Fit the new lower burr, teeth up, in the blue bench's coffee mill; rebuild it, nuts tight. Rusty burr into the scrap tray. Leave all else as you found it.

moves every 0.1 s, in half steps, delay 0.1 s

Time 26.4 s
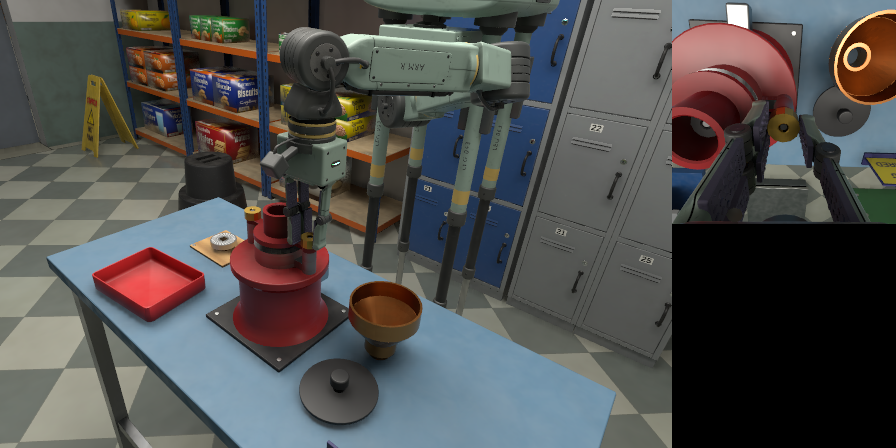C529 R493579386500600500585500448026e569526435

R500500502502376500500
R500498502500378500500e500506498
R500498502500378500500
R500498502500378500500e498494502
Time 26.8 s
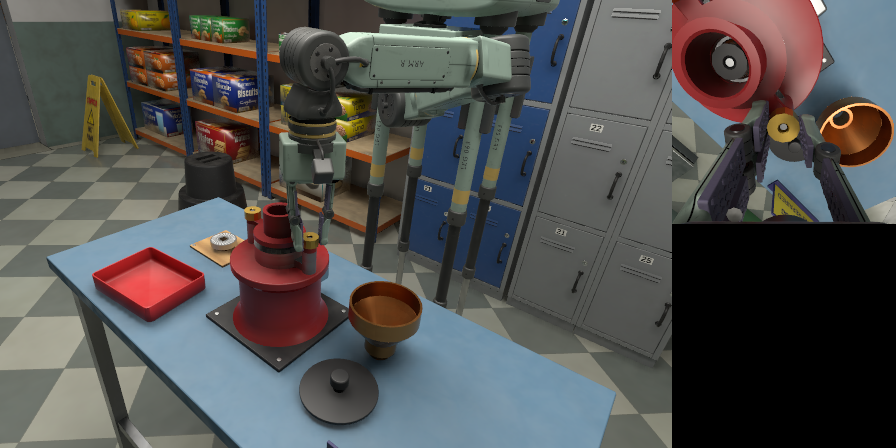C529 R493579386500600500597500523026e569525435

R498500502500376502500e500504498
R498500502500378502500
R498500500500376502500
R498500500500382500500e497480508
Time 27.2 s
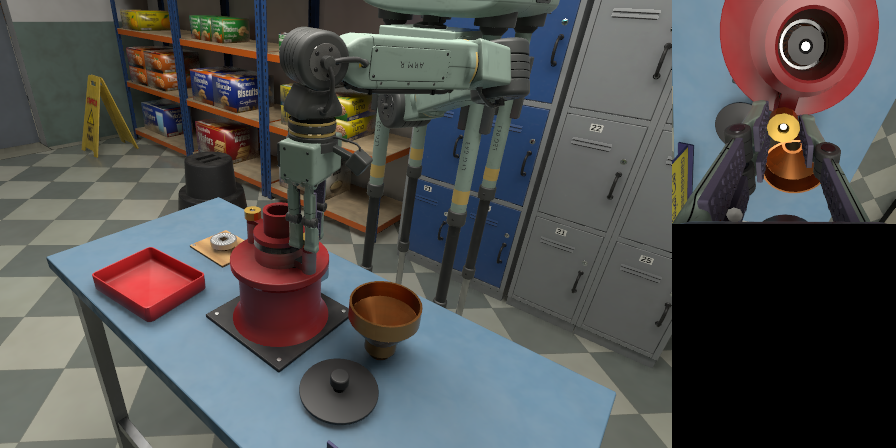C529 R494579386500600500534500594026e569525435

R498500500500424500500
hold
hold
hold
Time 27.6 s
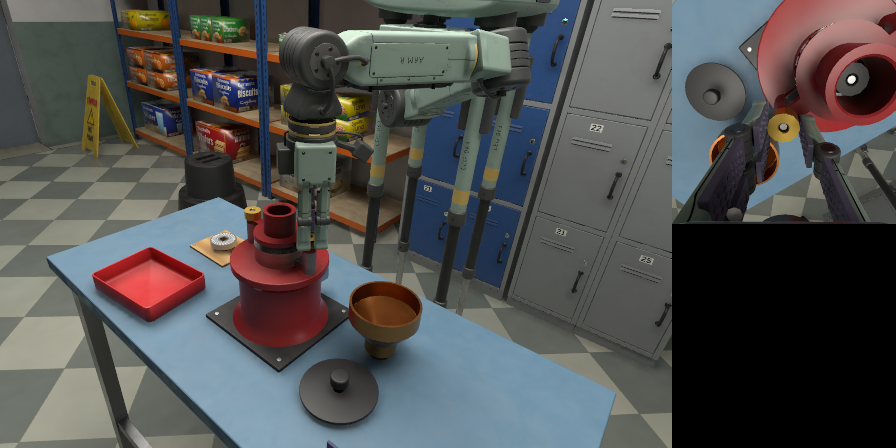C529 R493579387500600500479500598026e569522436

R498500500500550500510
R498500500500600500508
R498500500500622502500
R502500500500622500500
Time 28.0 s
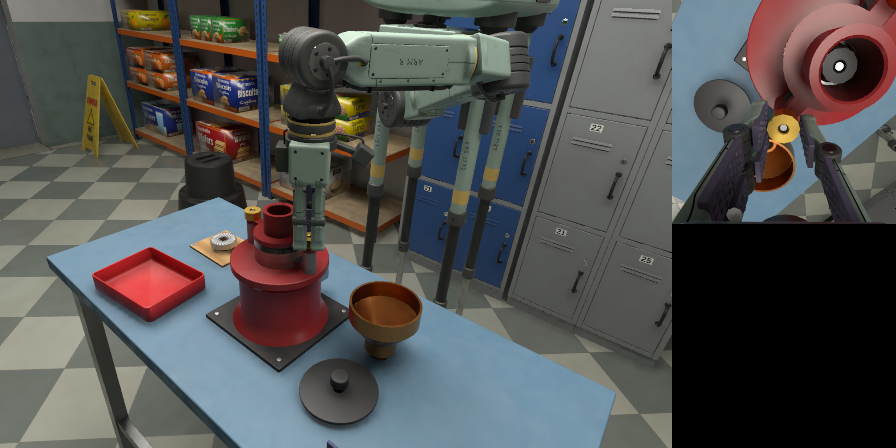C529 R493579387500600500513500599030e569524435

R502500500500622500500
R500500500500624500500
R500500500500624500500
R500500500500624500500
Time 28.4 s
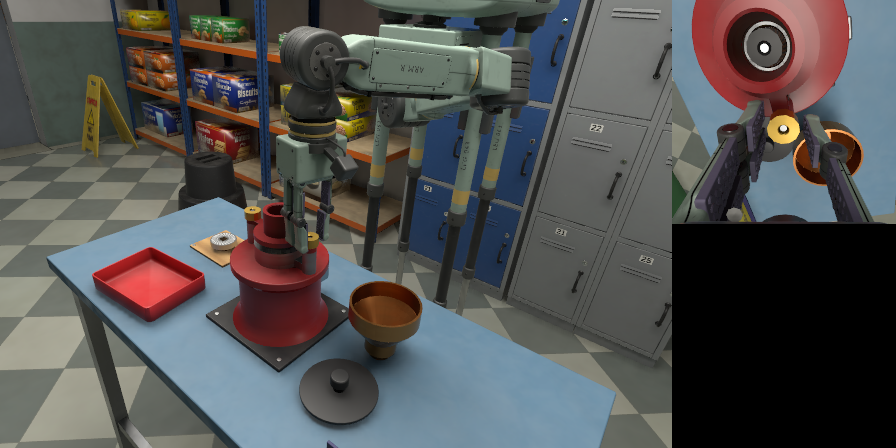C529 R493579387500600500585500552034e570529434

R500500500500624500500
R500500498500622500500
R500500500500624500500
R500500500500624500500
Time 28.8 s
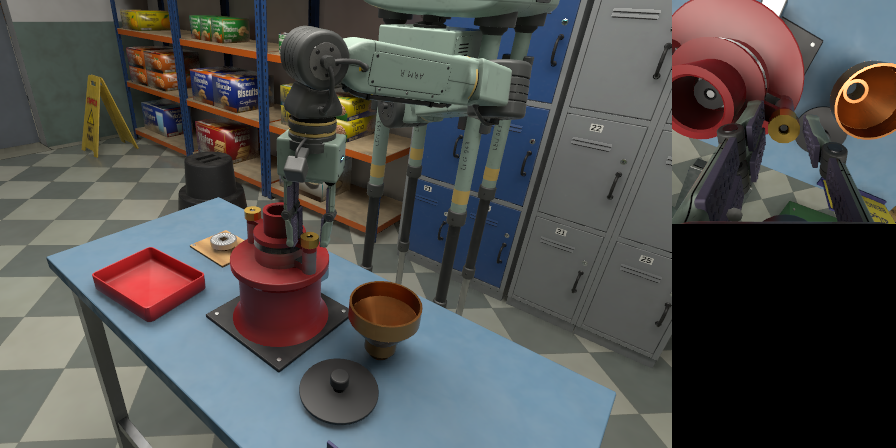C529 R493579386500600500594500467034e570533432

R500500500498624500500
R500502500500624500500e500508498
R500500500500626500500e502496502
R500500500500622500500
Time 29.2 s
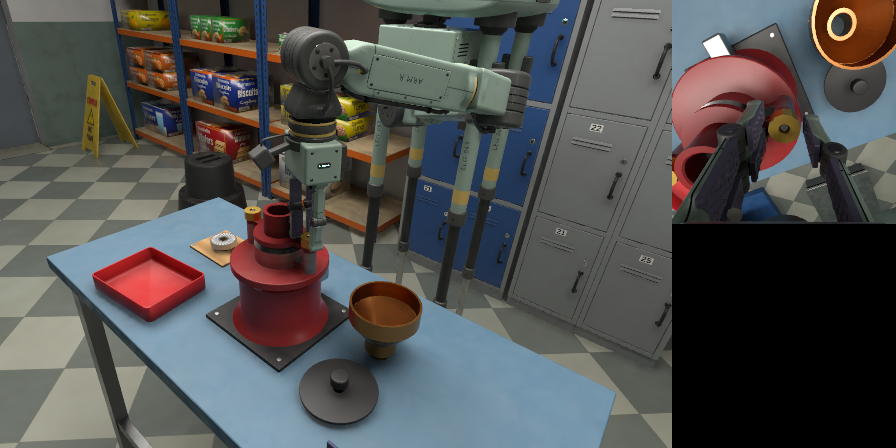C529 R493579386500600500532500405034e570536432

R500500500500624500500
R500500500500624500500e498506498
R500500500500624500500e500490502
R500500500500622500500
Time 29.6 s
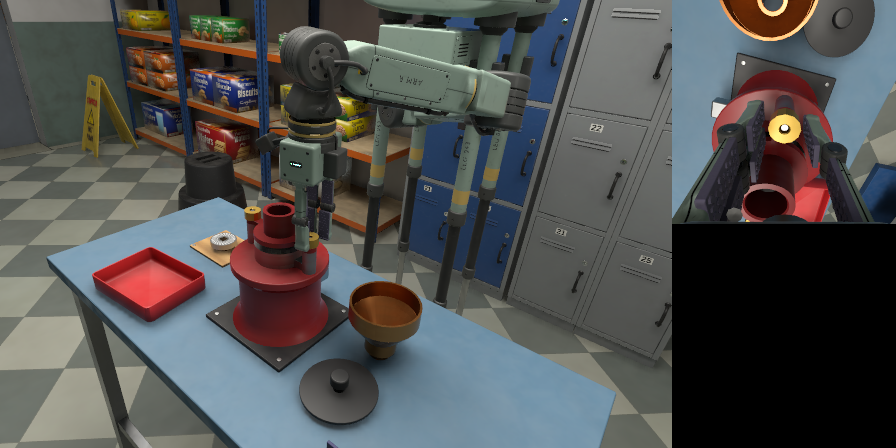C529 R493579386500600500446500416034e569537431

R500500500500622500500
R498500500500622500500
R498500500500624500500e500486504
R500500500500606500466
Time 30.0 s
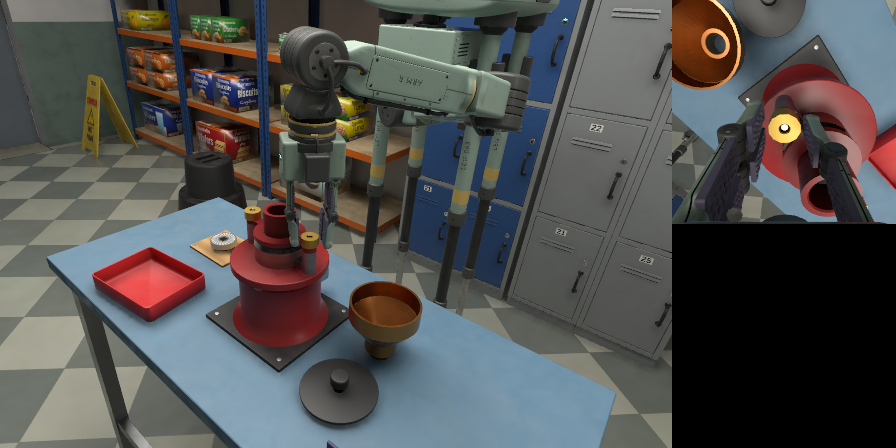C529 R493579386500600500401500489034e569537431

R502498500500522500500
R500500500500434500500
R500500500500386500500
R500500500500378500500
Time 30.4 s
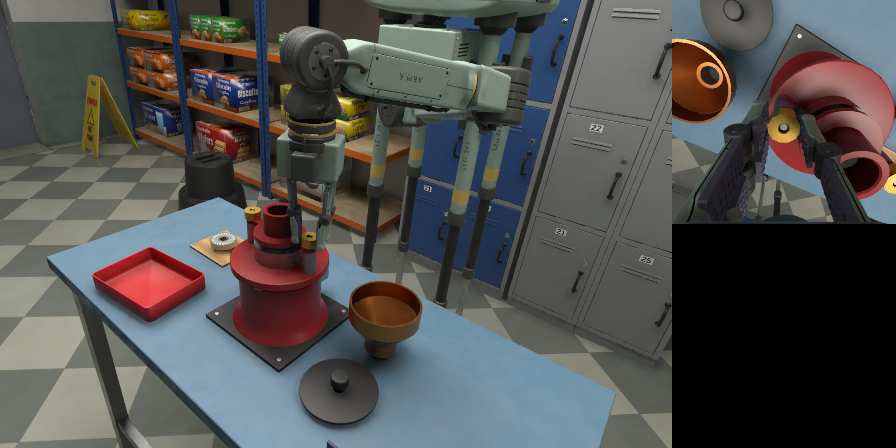C529 R493579386500600500402500519027e569534432

R500500500500378500500
R500500500500376500500
R500500500500376500500
R500500500500376500500e499470510
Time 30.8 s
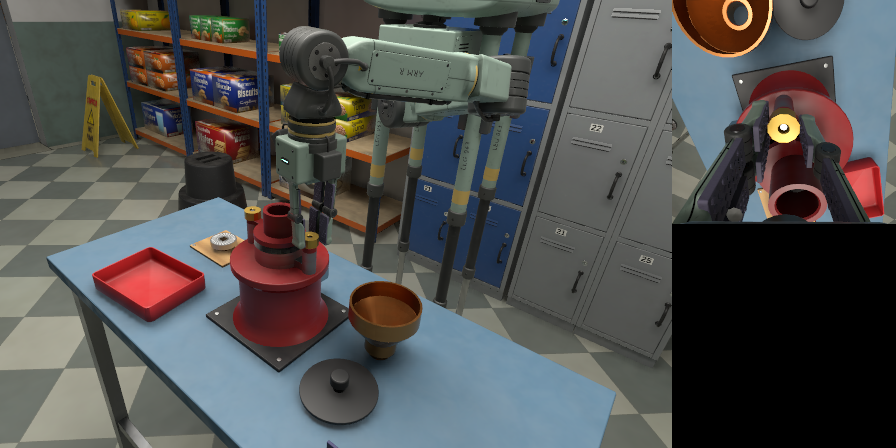C529 R493579386500600500422500437026e569530433

R500500500500374500500
R500500500500378500500
R500500500500376500500e500498502
R500500502500376500500
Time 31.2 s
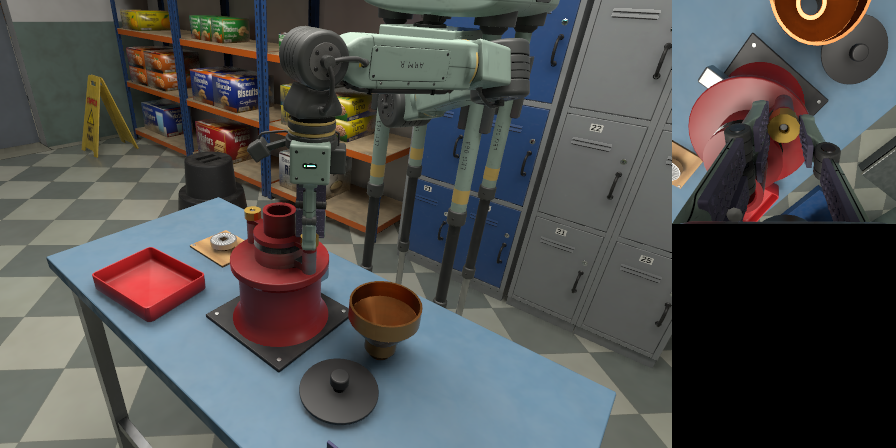C529 R493579386500600500511500401026e569525435

R500500502500376500500e502502500
R500500502500376500500e502506498
R500500502500378500500
R500500502500378500500e500498500
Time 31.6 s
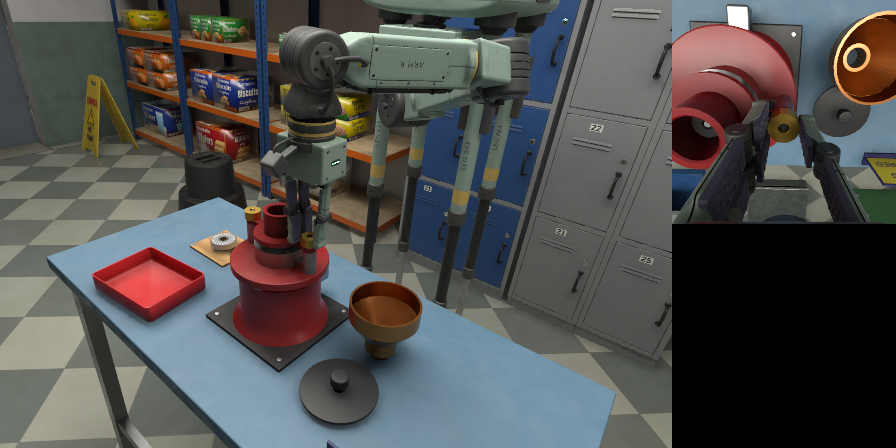C529 R493579386500600500585500447026e569525435

R500500502500376500500e500502498
R500500502500374500500
R500500502500378500500e500504498
R500500500500378500500
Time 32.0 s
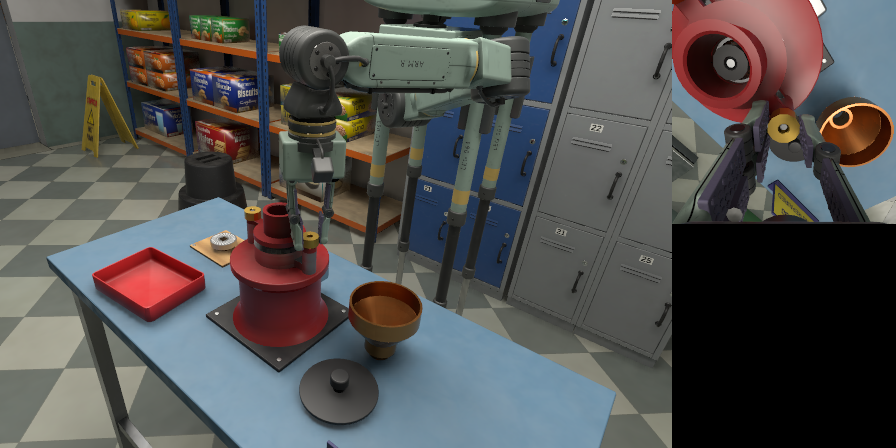C529 R493579386500600500594500534026e569524435

R500500500500376500500e502504500
R500500500500378500500e500506498
R500500500500378500500
R500500500500390500510
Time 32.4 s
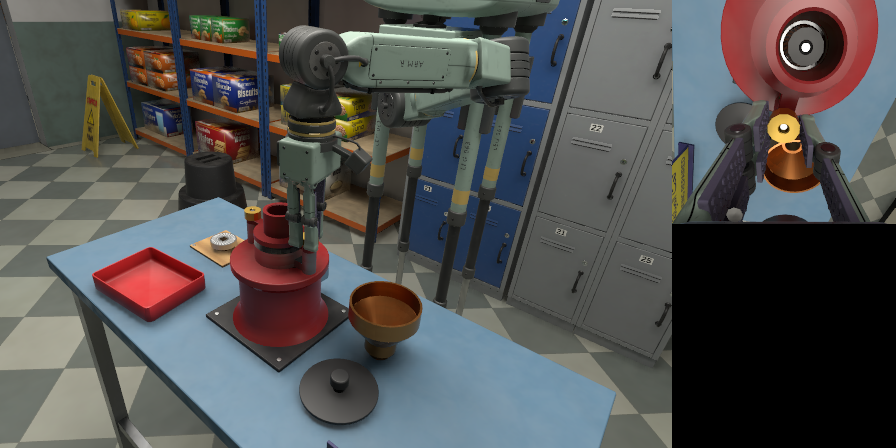C529 R493579386500600500544500590026e569525435

R500500500500476500508
R500500500500568500500
R500500500500614500500
R500500500500622500500
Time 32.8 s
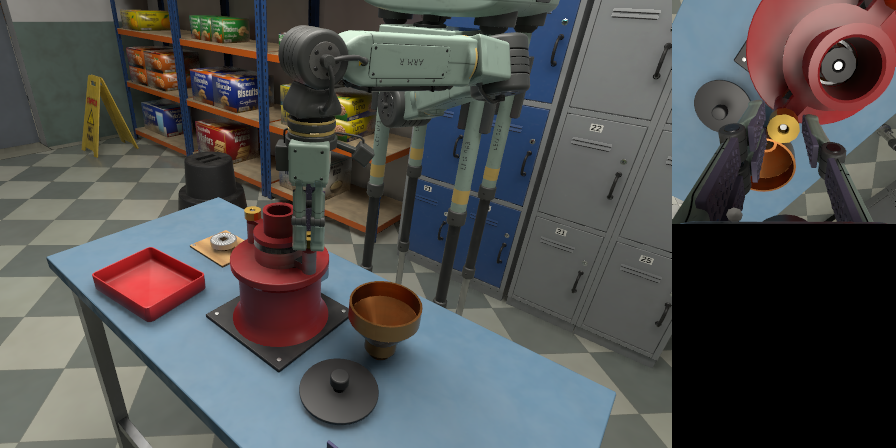C529 R493578386500600500513500599034e569524435

R500500500500622500500e505532490
R500500500500626500500
R500500500500622500500
R500500500500624500500
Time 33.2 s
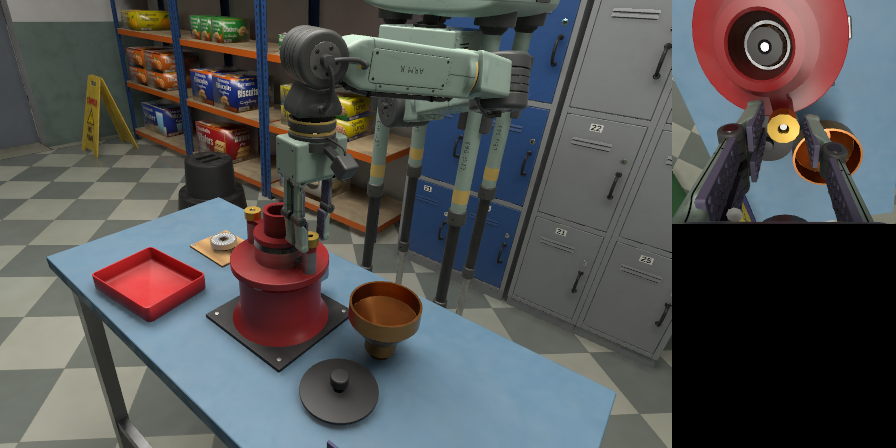C529 R493578386500600500585500552034e570530433

R500500500500624500500
R500502500500626500500
R500500500500624500500
R500500500500626500500
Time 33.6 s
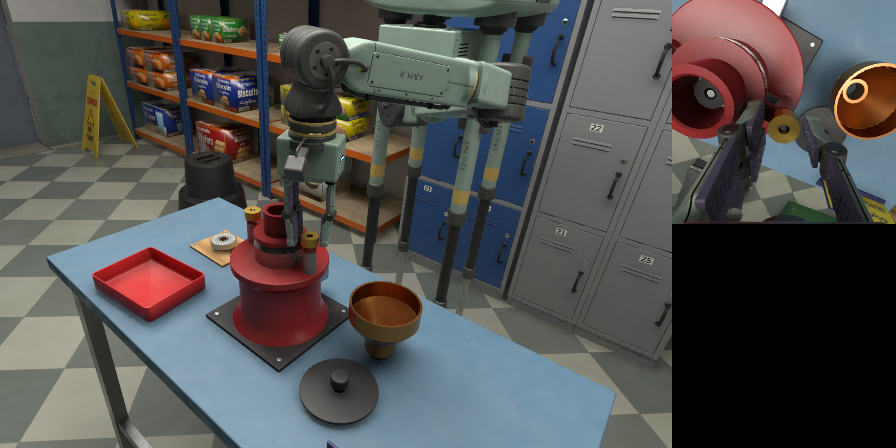C529 R493578386500600500594500467034e570534432

R500500500500624500500
R500500500500622500500e500494502
R498500500500622500500
R500500500500624500500
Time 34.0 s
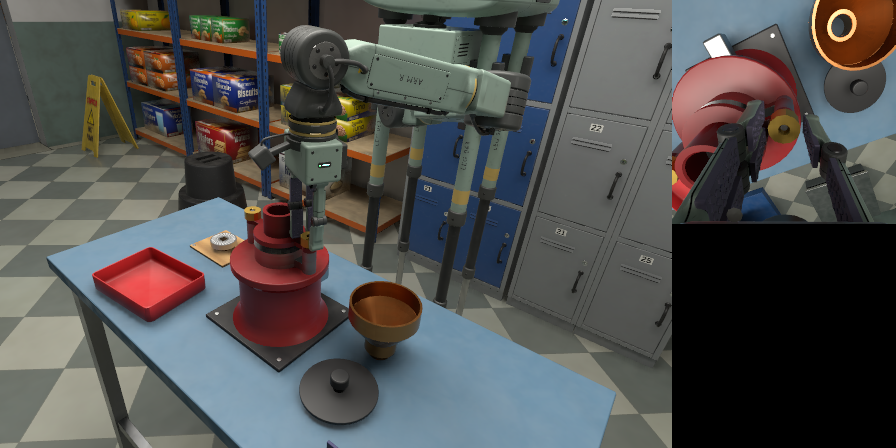C529 R493579386500600500533500406034e569536431

R500500500500622500500
R500502500500626500500e502492502
R498500500500624500500
R500498500500624500500
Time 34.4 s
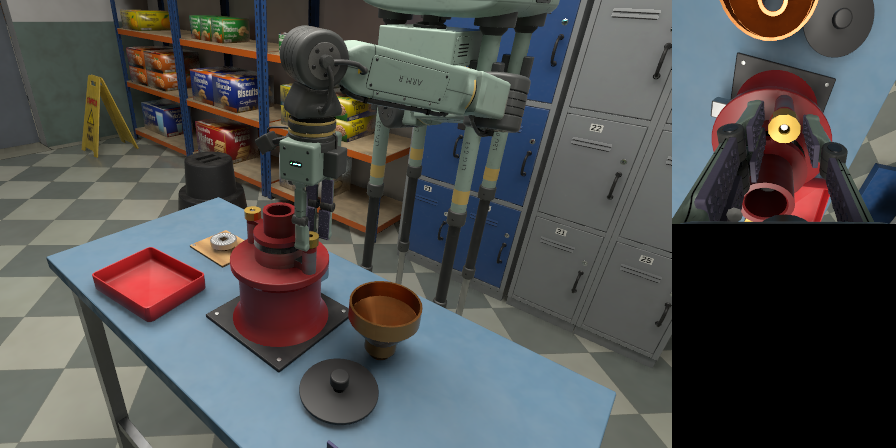C529 R493579386500600500447500415034e569536431

R500500500500622500500
R500502500500614500500e500500500
R500500500500576500500
hold
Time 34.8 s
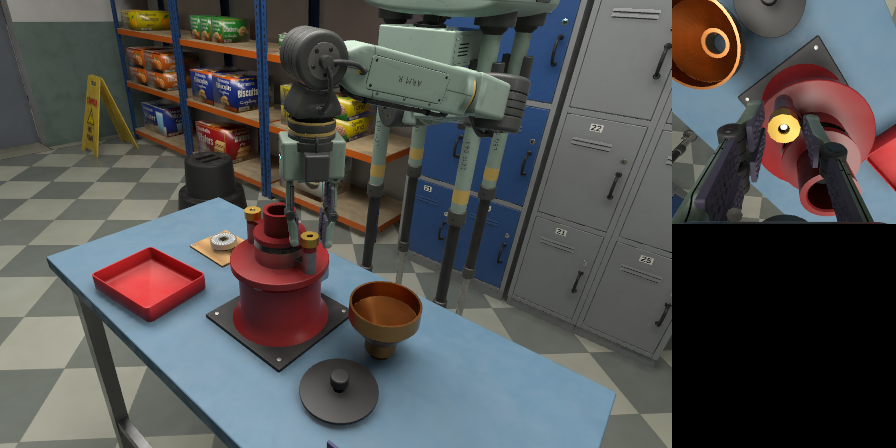C529 R493579386500600500401500487034e569537431

hold
hold
R500500500500450500466
R500500500500400500500
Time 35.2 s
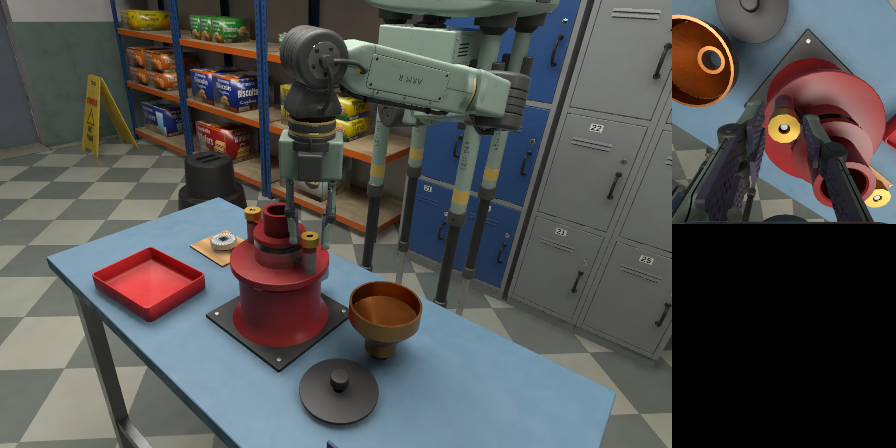C529 R493578386500600500400500499034e569537431

R500500500500378500500e500476506
R502500500500378500500
R502500500500378500500
R502500500500376500500
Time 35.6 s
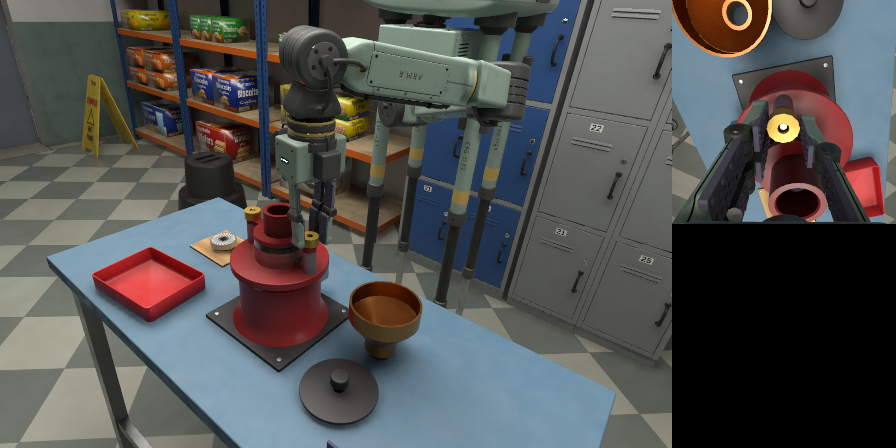C529 R493579386500600500430500429026e569533432

R502500500500374500500
R502500502500374500500
R502500502500378500500
R500500502500376500500
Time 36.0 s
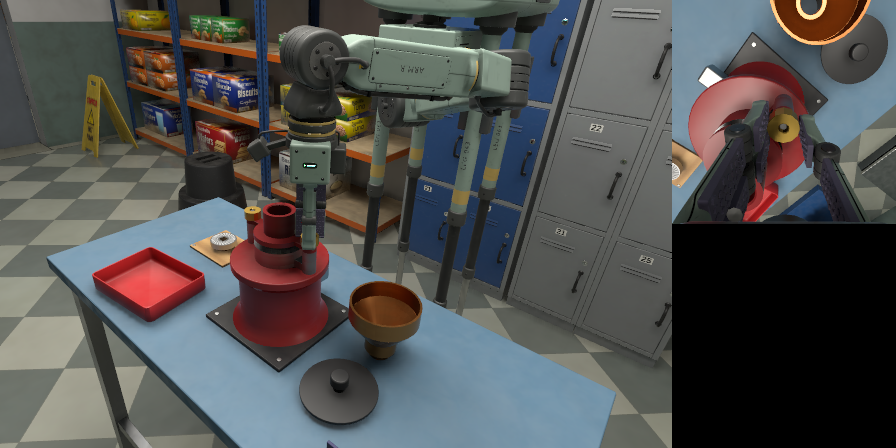C529 R493578386500600500512500401026e570528434

R500500502500374500500e498482506
R500500502502376500500e498498500
R500500502502378500500
R500500502500378500500e500498500
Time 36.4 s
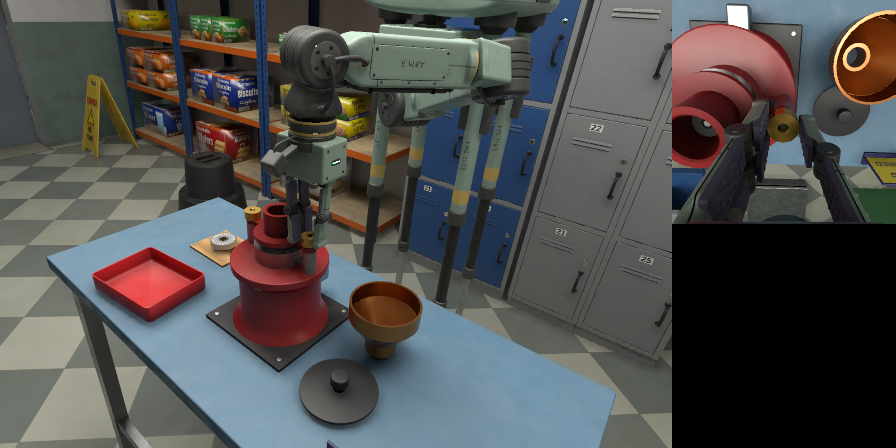C529 R493578386500600500585500447026e569525435

R500500502500378500500e500504498
R500500502502376500500
R500500502502378500500e500502500
R498500502500378500500e498504498
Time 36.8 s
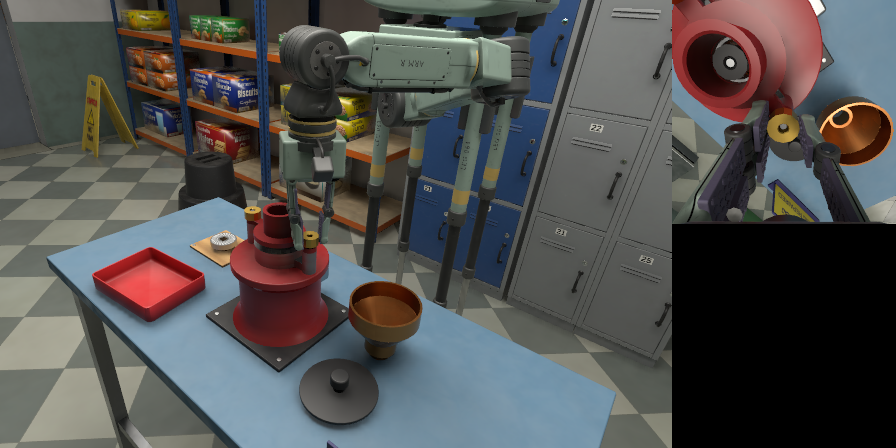C529 R493578386500600500594500533026e569524435

R498500502500378500500e498504498
R498500500500376500500e498504498
R500500500500376502500
R500500500500384502500
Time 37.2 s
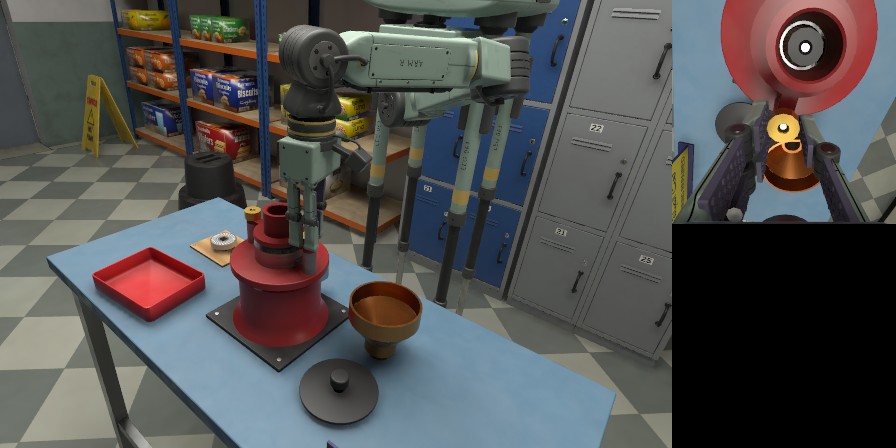C529 R493578386501600500534500594026e569525435

R500496500500428500500
R500494500500470500500
hold
R500496500500500500500
